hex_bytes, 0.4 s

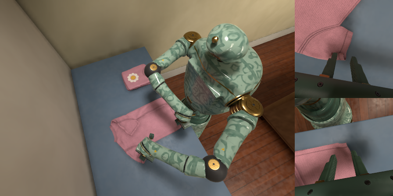R 205 892 271, 12 99 6, 44 0 -90, 35. L -31 904 71, -8 99 -12, 84 0 -55, 32. Base. Camera 971, -2 89 46, 100 2 0

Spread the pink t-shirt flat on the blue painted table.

800800800800800800ADD7FA8098137F480C804B58800800800
